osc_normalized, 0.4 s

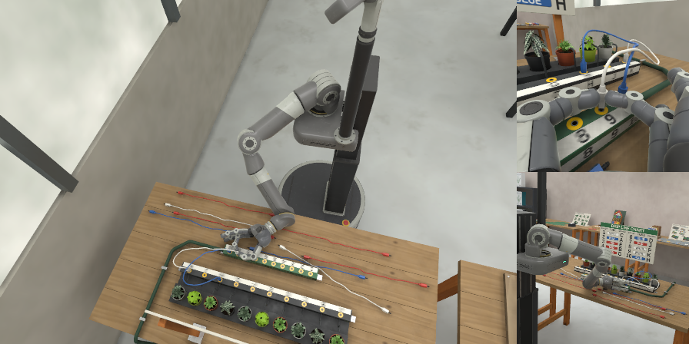R 327 660 66, 66 75 -6, 75 -66 0, 5, tips 0 -16 158, 30 96 176, 0 13 161, -30 95 176. Base. Camera -3 1033 1547, 19 -47 -86, -97 -23 -9

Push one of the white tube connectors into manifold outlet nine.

[0.001, -0.002, -0.055, 0.000, 0.000, 0.000, 1.00, 0.000, 0.000, 0.000, 0.000, 0.000, 0.000, 0.000, 0.000, 0.000, 0.000, 0.000, 0.000, 0.000, 0.000, 0.000]
